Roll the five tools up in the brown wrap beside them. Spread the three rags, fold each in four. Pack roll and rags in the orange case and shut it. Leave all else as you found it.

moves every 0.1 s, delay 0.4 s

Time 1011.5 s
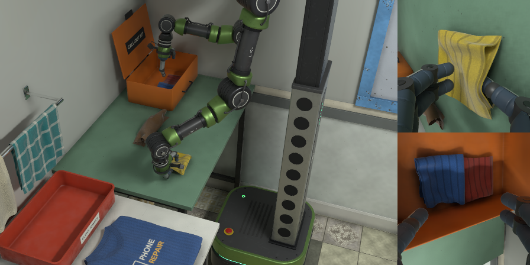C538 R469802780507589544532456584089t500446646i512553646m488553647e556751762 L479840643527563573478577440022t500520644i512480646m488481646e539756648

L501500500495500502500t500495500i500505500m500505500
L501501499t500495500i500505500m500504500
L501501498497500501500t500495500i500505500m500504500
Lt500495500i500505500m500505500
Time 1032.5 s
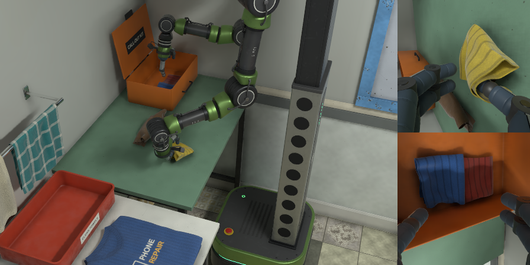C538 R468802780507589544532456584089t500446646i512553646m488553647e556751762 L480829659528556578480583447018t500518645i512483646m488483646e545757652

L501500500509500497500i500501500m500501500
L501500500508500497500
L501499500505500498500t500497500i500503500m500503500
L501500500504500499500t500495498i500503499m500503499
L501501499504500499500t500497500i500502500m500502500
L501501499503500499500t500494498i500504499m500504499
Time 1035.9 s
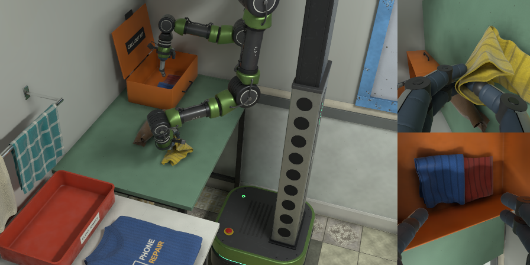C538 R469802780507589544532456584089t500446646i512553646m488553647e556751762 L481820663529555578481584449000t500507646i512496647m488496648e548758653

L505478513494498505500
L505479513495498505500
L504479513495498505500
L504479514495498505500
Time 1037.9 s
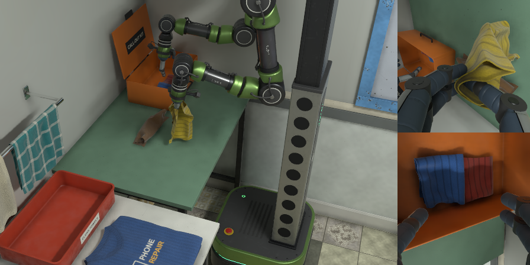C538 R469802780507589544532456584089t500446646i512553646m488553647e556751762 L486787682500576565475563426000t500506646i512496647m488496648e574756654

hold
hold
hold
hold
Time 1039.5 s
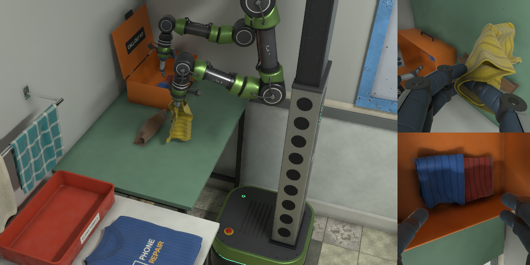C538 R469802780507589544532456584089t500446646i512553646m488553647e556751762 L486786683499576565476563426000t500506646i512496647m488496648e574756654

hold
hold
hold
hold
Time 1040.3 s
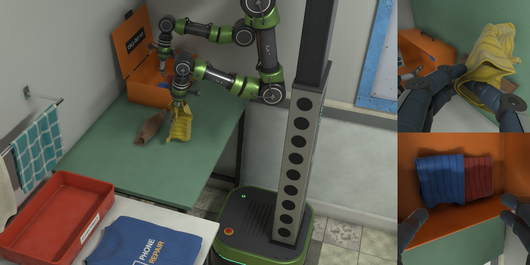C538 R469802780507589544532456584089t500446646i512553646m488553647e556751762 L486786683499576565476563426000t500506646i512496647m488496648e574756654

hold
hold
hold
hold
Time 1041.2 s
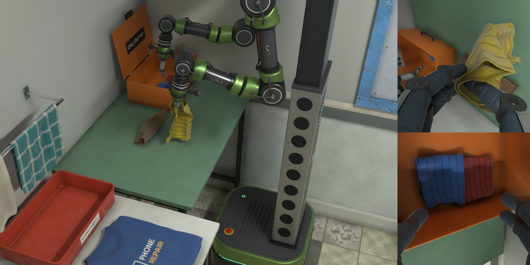C538 R469802780507589544532456584089t500446646i512553646m488553647e556751762 L486786683499576565476563426000t500506646i512496647m488496648e574756654

L506498512502492499500
L506498513502491499500
L507498513502490499500
L507498513502490499500
L508498513503490499500
L508498514503490498500
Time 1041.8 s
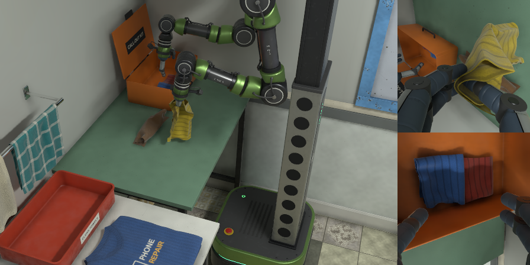C538 R469802780507589544532456584089t500446646i512553646m488553647e556751762 L487786686495575566481564426000t500506646i512496647m488496648e577755652

L508498514503489498500
L508498514502489499500
L509498514502489499500
L509499514502489499500
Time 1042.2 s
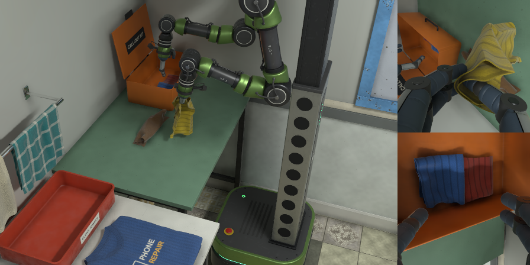C538 R469802780507589544532456584089t500446646i512553646m488553647e556751762 L489785690488573567490566426000t500506646i512496647m488496648e580754650

L509499515503488498500
L510499515503488498500
L511499515502487498500
L512499515502487498500
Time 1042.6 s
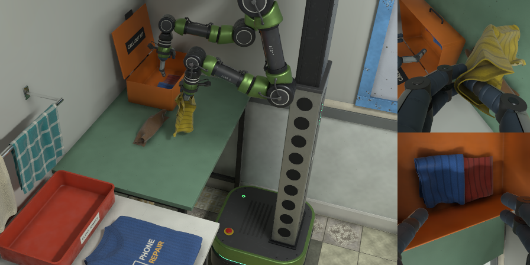C538 R469802780507589544532456584089t500446646i512553646m488553647e556751762 L491785695480572567501568427000t500506646i512496647m488496648e583753647

L514500515502487498500
L516500515502486498500
L517499515502486498500
L518499515502486497500
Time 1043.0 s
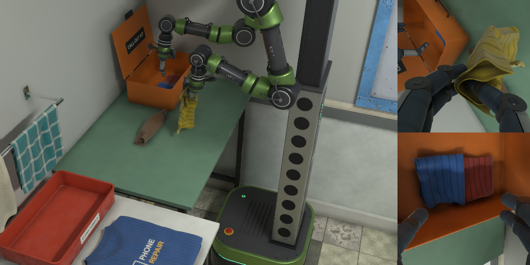C538 R469802780507589544532456584089t500446646i512553646m488553647e556751762 L494785700472571565514570430000t500506646i512495647m488496647e584752641

L519499514502486497500
L520500514501486497500
L521500512501486498500
L521499511501486498500
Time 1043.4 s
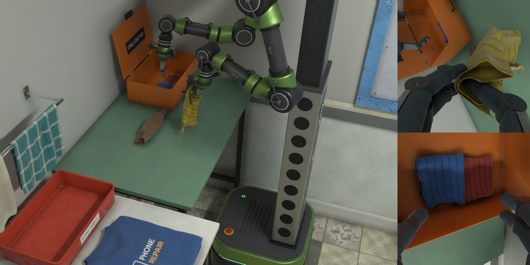C538 R469802780507589544532456584089t500446646i512553646m488553647e556751762 L499785705463570561527571435000t500506646i512495647m488496647e584750634

L521499509501486498500
L521499507501487498500
L521500506501488499500
L521500504501488500500
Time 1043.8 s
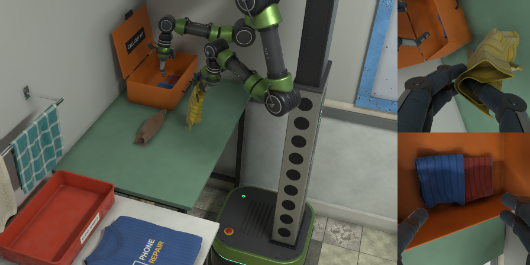C538 R469802780507589544532456584089t500446646i512553646m488553647e556751762 L506785710454571554542571443000t500506646i512495647m488496647e578749624

L522500503501489500500
L524501502501489500500
L525501501501489500500
L524501500501490500500
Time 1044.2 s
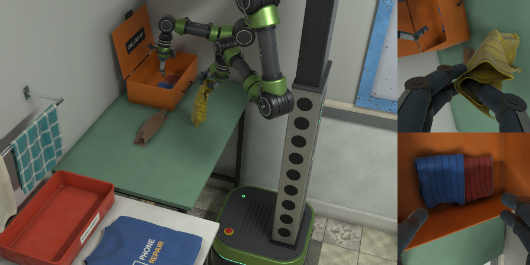C538 R469802780507589544532456584089t500446646i512553646m488553647e556751762 L512785713448571547551570450000t500506646i512495647m488496647e572749620

L517500500501493500500
L509500500
hold
hold
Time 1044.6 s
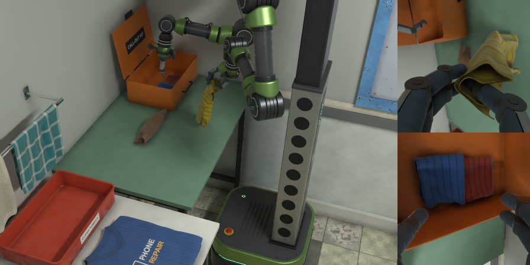C538 R469802780507589544532456584089t500446646i512553646m488553647e556751762 L520785713441570540557571458000t500506646i512495647m488496647e564749616

hold
hold
L510500499500497500500
L519501498500494500500
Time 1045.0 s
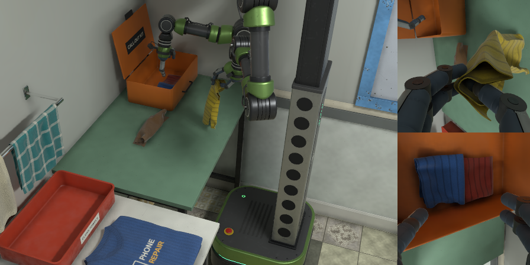C538 R469802780507589544532456584089t500446646i512553646m488553647e556751762 L524785713439570537559571463000t500506646i512495647m488496647e559749615

L526502497501492500500
L526502497501492500500
L526502495501493500500
L525501494500494500500
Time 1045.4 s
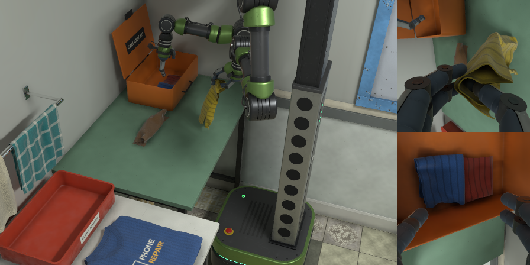C538 R469802780507589544532456584089t500446646i512553646m488553647e556751762 L525785713439570537560571463000t500506646i512495647m488496647e559749615

L524501493500495500500
L523502493500495500500
L523502492500496499500
L523502491499496498500
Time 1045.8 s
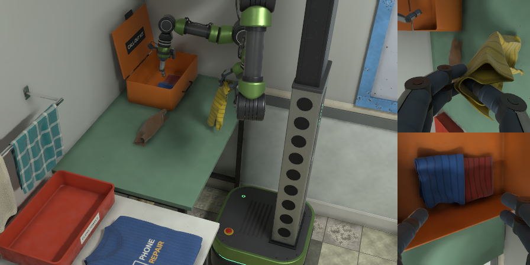C538 R469802780507589544532456584089t500446646i512553646m488553647e556751762 L533786711435570531563572470000t500506646i512495647m488496647e550749615

L522502491499497498500
L521503491499497498500
L520504492
L520505493499499498500
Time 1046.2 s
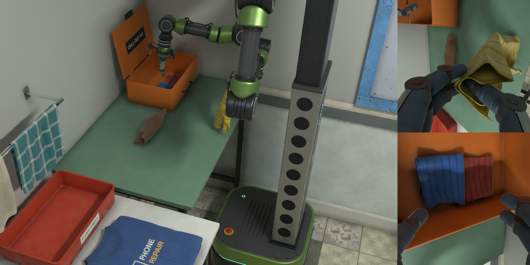C538 R469802780507589544532456584089t500446646i512553646m488553647e556751762 L542787708434570527565572474000t500506646i512495647m488496647e540749618

L520507493499500497500
L519510494498500495500
L514513495498500495500
L509516497498500495500
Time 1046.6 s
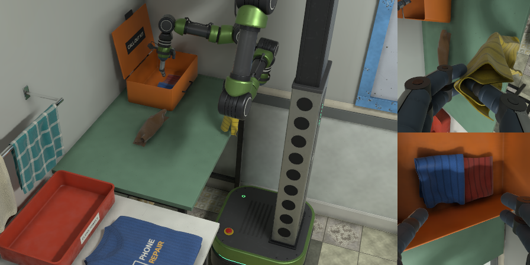C538 R469802780507589544532456584089t500446646i512553646m488553647e556751762 L549788705434571525567570475000t500506646i512495647m488496647e537749620

L505518499498500495500
L502519500498500495500
L499517500499500496500
L496515501
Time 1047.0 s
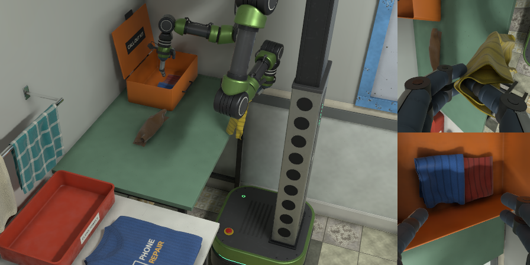C538 R469802780507589544532456584089t500446646i512553646m488553647e556751762 L555792703438575523570566474000t500506646i512495647m488496647e534749621

L492511503
L488509505
L486506506
L486504505
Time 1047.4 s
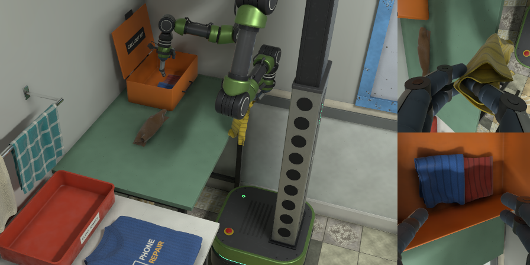C538 R469802780507589544532456584089t500446646i512553646m488553647e556751762 L556798703442578521574562473000t500506646i512495647m488496647e535749620

L487502505
L487501505
L487500505
L488500505
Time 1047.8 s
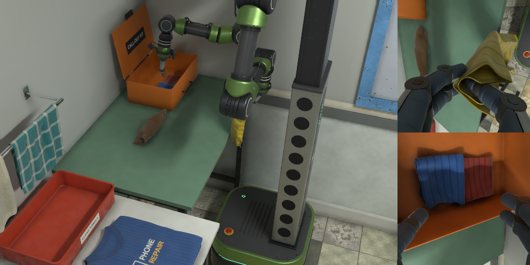C538 R469802780507589544532456584089t500446646i512553646m488553647e556751762 L551802705443579521574561473000t500506646i512495647m488496647e540749617

L492500504
hold
hold
hold
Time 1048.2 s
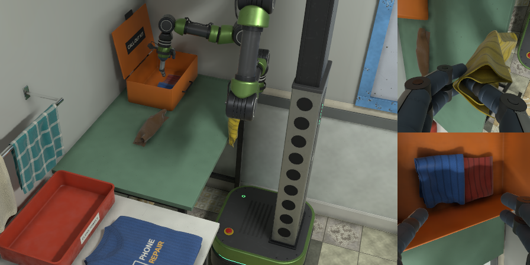C538 R469802780507589544532456584089t500446646i512553646m488553647e556751762 L546802706443579521574561473000t500506646i512495647m488496647e543749616

hold
hold
hold
hold
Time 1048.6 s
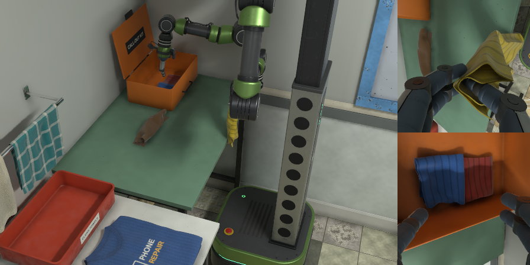C538 R469802780507589544532456584089t500446646i512553646m488553647e556751762 L544802707442579521574561473000t500506646i512495647m488496647e546749616

L497500501
L493501502
L490502504
L490502504
L489502505
L488503505500500499500
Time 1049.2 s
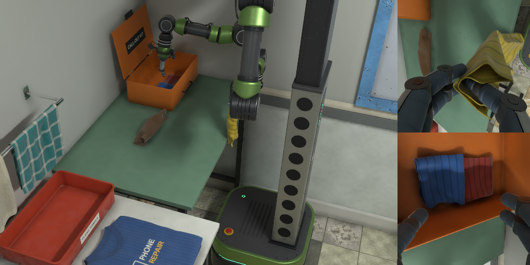C538 R469802780507589544532456584089t500446646i512553646m488553647e556751762 L543802707442579521574561473000t500506646i512495647m488496647e547749616

L487504505
L487504505
L486504505499500499500
L486505505
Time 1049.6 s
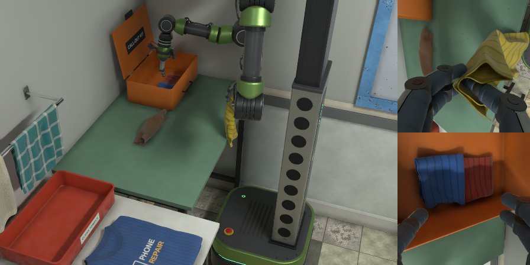C538 R469802780507589544532456584089t500446646i512553646m488553647e556751762 L540803709443579521574561473000t500506646i512495647m488496647e550749616

L486506506499500499500
L486507505499500499500
L486507505499500498500
L486508505
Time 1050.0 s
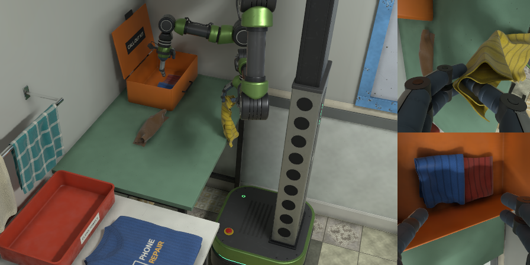C538 R469802780507589544532456584089t500446646i512553646m488553647e556751762 L535805710444580521575560472000t500506646i512495647m488496647e554750617

L486509506500500498500
L486509505500500498500
L486509505
L486509505499499499500
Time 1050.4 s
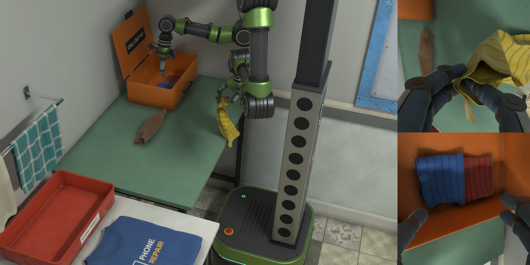C538 R469802780507589544532456584089t500446646i512553646m488553647e556751762 L529807713446582520576558472000t500506646i512495647m488496647e560752622

L486511505
L486511506499500499500
L486511505
L488510505
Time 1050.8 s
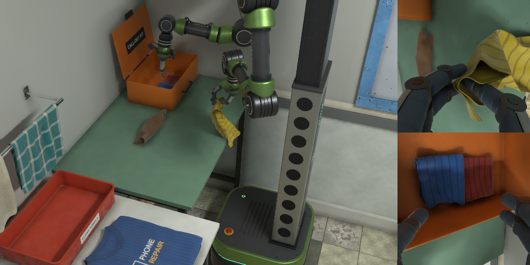C538 R469802780507589544532456584089t500446646i512553646m488553647e556751762 L524810714447583520578556471000t500506646i512495647m488496647e562752625

L490510504
L493510503
L498509501
L502508499
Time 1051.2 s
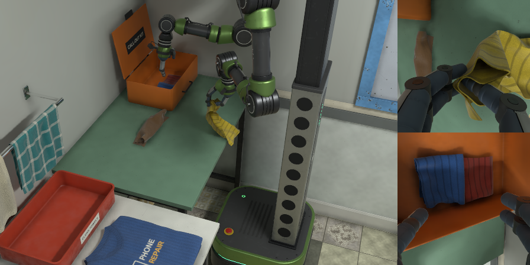C538 R469802780507589544532456584089t500446646i512553646m488553647e556751762 L519815716448584519578555471000t500506646i512495647m488496647e563754630

L507507498
L509506497
L508503497
L505501498500500499500
